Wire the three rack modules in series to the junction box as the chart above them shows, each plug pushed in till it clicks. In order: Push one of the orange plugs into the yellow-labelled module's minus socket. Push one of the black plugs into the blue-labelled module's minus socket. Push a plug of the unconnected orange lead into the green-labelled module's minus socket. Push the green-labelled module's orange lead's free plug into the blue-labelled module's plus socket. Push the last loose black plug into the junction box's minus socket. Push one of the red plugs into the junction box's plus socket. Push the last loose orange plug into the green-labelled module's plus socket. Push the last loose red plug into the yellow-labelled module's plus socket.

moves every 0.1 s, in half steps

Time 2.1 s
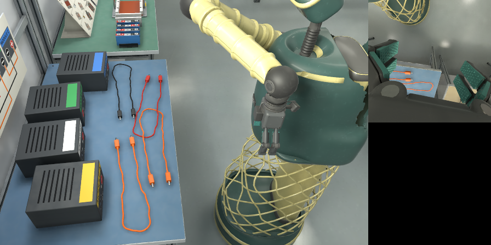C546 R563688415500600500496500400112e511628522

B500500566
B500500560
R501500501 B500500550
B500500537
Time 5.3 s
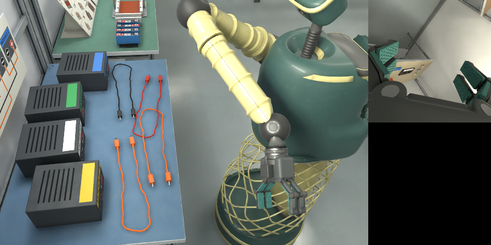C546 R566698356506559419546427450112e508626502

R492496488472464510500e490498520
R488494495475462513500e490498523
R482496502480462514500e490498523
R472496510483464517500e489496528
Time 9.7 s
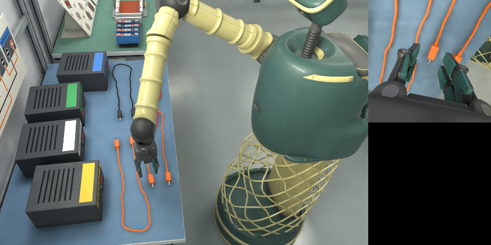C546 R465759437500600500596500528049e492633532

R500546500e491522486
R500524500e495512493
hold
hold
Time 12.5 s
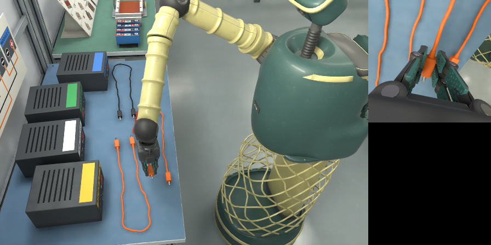C546 R468761439500600500597500525020e492632532

hold
R497496495499508501500
R491496486500516500500
R487494478500526500500
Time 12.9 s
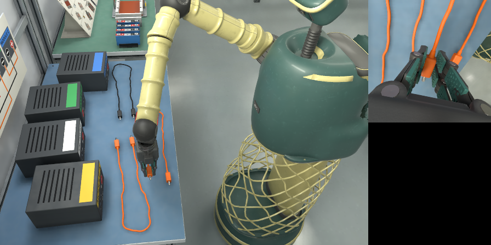C546 R467761437500600500598500519020e493632531

R486494474500534500500
R481492473500536500500
R480494471500536500500e507502468
R480494471500536500500e507504468
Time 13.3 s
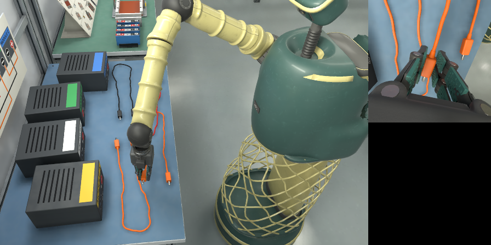C546 R462759431500600500599500489020e494631524

R481496470499538501500e509502465
R484496470499538501500e511502464
R483496471500536500500e511504464
R480498471500536500500e508508464
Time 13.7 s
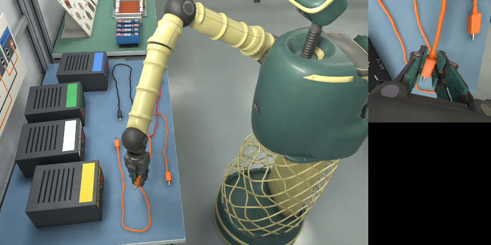C546 R458759424500600500592500462020e497632516

R481500470500536500500
R481500470500536500500
R481500470499536501500
R481500470499538501500
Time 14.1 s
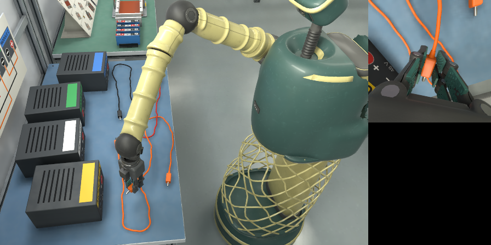C546 R454759418500600500578500438020e499634508

R481500470500536500500
R480502471500536500500
R483504471500536500500
R481506473499536501500e505518467
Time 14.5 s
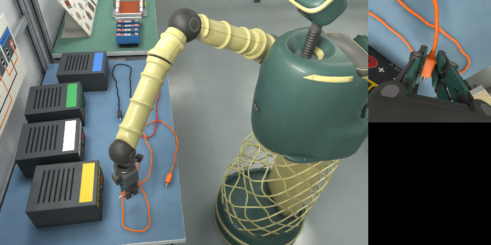C546 R450759411500600500558500418020e501637500

R481508473499538501500e502522467
R480512474500538500500
R480516477500536500500e494532476
R479520484499536501500e485534492
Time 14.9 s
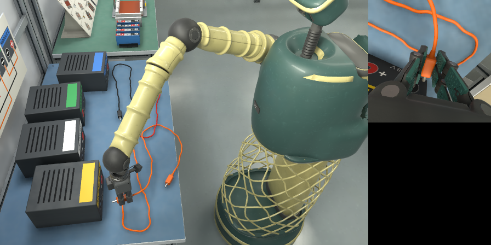C546 R445763406500600500533500405021e501643494

R480524490499536501500e488532489
R484520494500530500500e488528495
R491516495500520500500e485526505
R496508499499510501500e489514506
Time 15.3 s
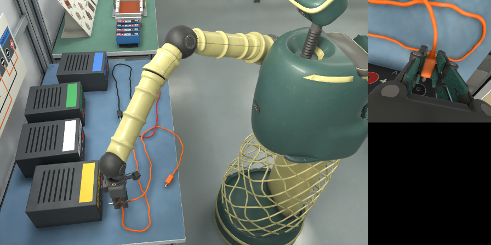C546 R442767404500600500514500401021e498650493

hold
hold
hold
R483498501501502499500
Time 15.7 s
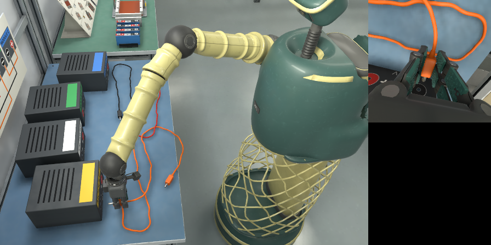C546 R442767405499600500513500401021e497650494

R466496502
R469498499
R480500498
R486498498
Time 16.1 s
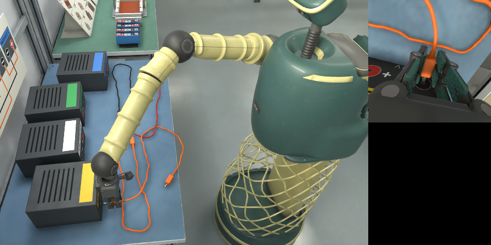C546 R436767405500600500512500401021e496654493

R483496498
R479500497
R476500497
R474496499
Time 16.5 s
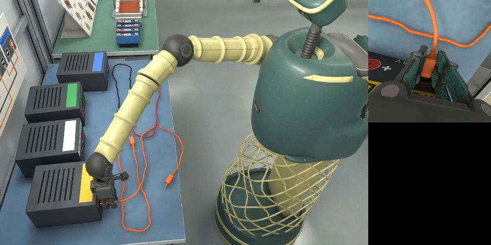C546 R432767404501600500513500401021e495658492

R476498497
R479498500
R483498501
hold
hold
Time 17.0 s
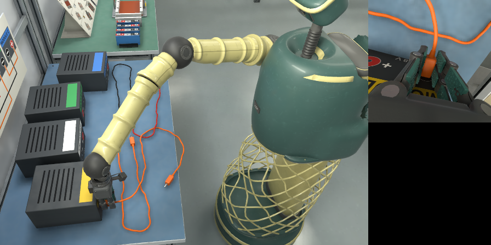C546 R430767404501600500512500401021e495660492

R496498502
R503498500
R504498501
R504498501
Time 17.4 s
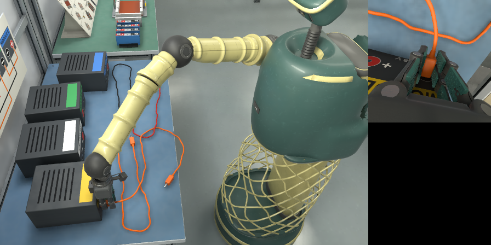C546 R430767404500600500513500401020e495658492

R506498500
hold
R506498500500500500522
hold
hold
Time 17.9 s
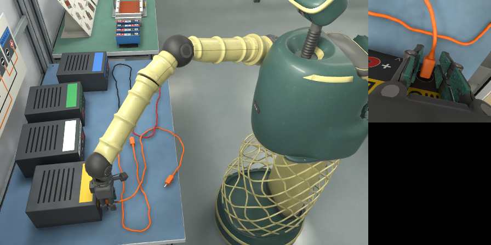C546 R431767404500600500513500401035e495658492

R500500500
hold
hold
hold
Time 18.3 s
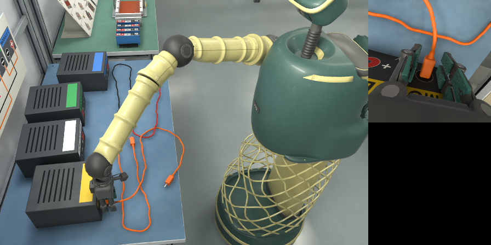C546 R431767404500600500513500401043e495658492

R504476501
R509456505e502468515
R517444529500496500500
R520450553501488499506
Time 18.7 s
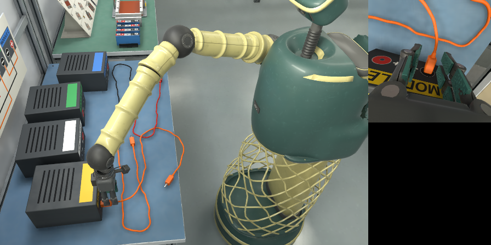C546 R433759406500600500514500401043e496651496

R509468577500478500500
R495488592500468500500
R489498600501464499500e477474592
R489500600501464499500
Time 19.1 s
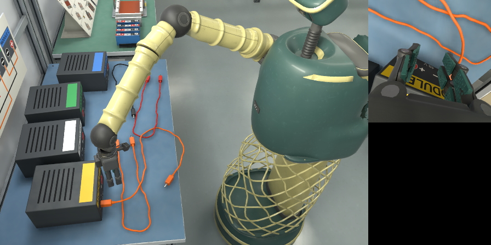C546 R433755425499600500535500406049e493640513

R489498597501462499500
R489498597501462499500
R490500598501464499500e486490592
R489500600500464500500e486492594
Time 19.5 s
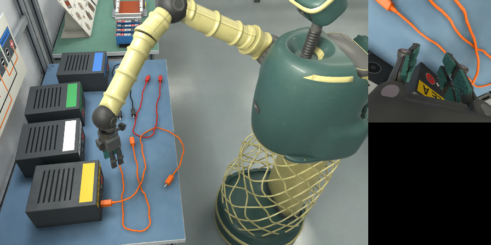C546 R431755449500600500563500422049e490637532

R487498598500464500500e491494591
R489496597501464499500e494496588
R490498595501464499500e495500590
R489500597500464500500e498502589
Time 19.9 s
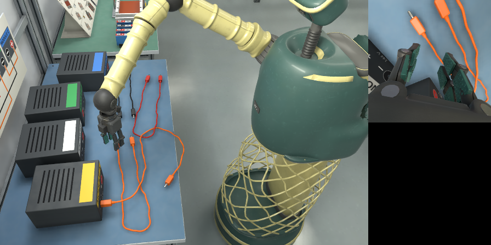C546 R428755471500600500582500443049e488635553

R489502597501464501500e502504588
R489498597503464500500e504506586
R489498597501464499500e506508586
R489500597501464499500e509510586
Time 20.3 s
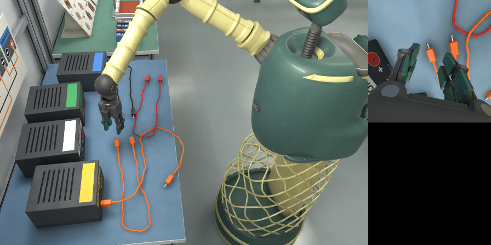C546 R425755493500600500595500468049e489637573

R489500597500464500500e512512586
R489498597501462501500e515512586
R490498598501464501500e518516583
R490502598501464499500e519518581
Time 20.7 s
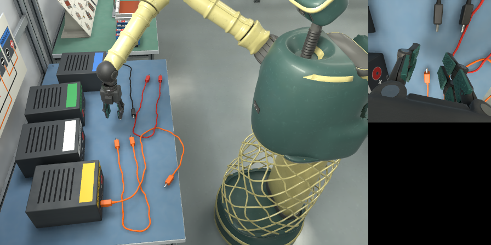C546 R423755514500600500600500495049e492640592

R490510595501464499500e519522575
R488518591500466500500e517526568
R491520573501472501500e513524554
R494516551501480501500
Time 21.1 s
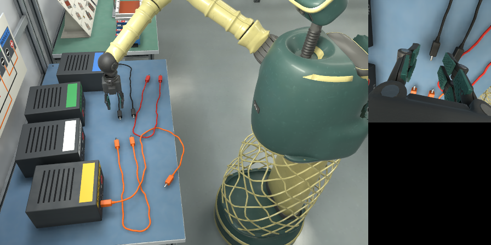C546 R421759532500600500598500519049e495645608

R497510524503490500500
R502504507
R501500499500500500500
hold
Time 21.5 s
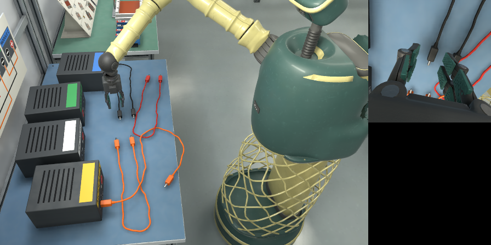C546 R421760534500600500598500522049e496646610

R501506501500500500492
R510542504500502500500
R520578504500506500494e487530502
R516574503
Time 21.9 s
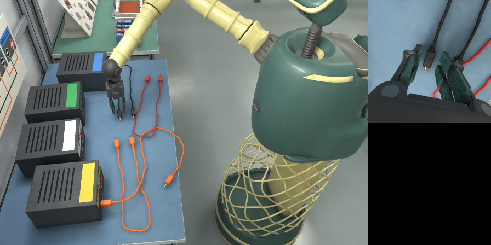C546 R424771535500600500598500520037e494650610

R506550502
R500528500
R500516497
R501508499
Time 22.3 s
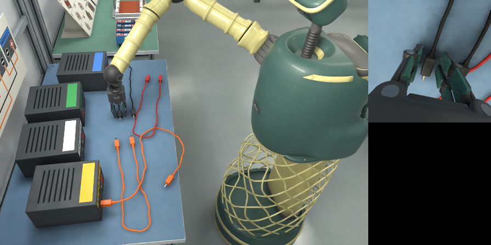C546 R423777535500600500598500520037e492653608

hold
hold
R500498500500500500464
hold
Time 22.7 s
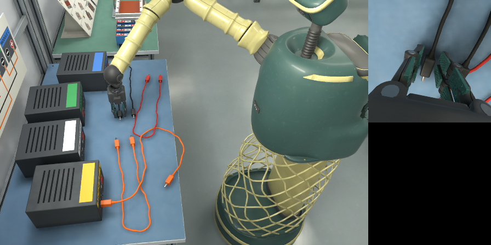C546 R424777536500600500598500520025e492653609

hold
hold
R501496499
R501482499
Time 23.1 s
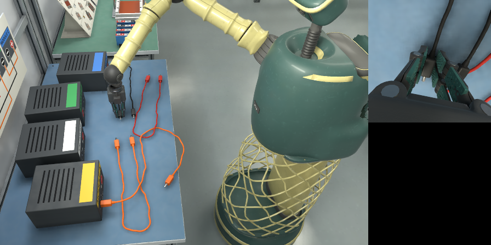C546 R424777536500600500598500520021e492653609

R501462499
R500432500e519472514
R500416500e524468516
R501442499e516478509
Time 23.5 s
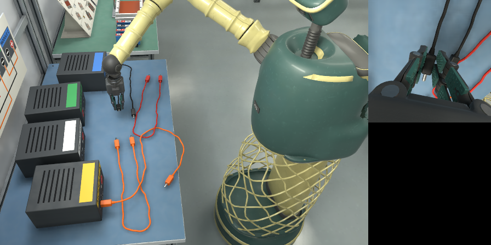C546 R423762536500600500598500520022e496647611

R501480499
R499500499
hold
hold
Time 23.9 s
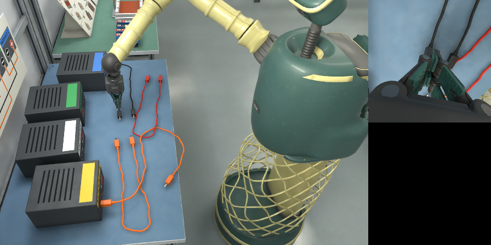C546 R423761536500600500598500520000e497646611

hold
hold
R496500504500506500540
R492498509500514500540
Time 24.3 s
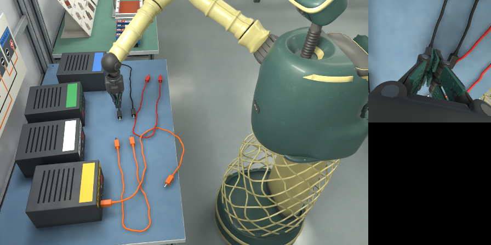C546 R423762536500600500598500518002e497646611

R487496515500522500540
R483496519500528500527
R480496522500530500500
R480496522500528500500
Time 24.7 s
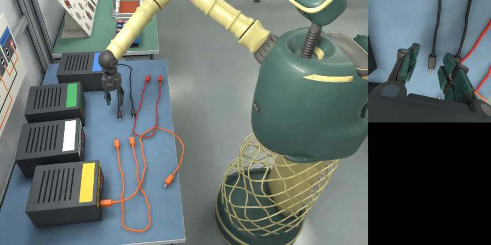C546 R419761541500600500600500496049e497645611

R481496521500528500500e500502503
R483496519500528500500e500502503
R485496516500524500500
R488496511501518501500
